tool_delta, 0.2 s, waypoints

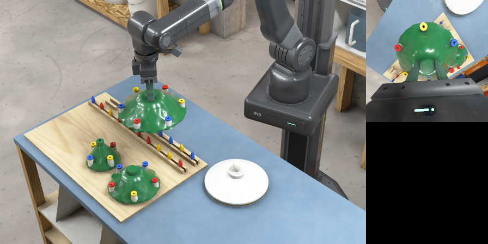R -144 1065 1466, 0 100 0, 8 0 -100, 39. Base. Camera 1298, -3 63 78, 100 4 0

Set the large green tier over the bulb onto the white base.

R541532491500500492461 B500500500
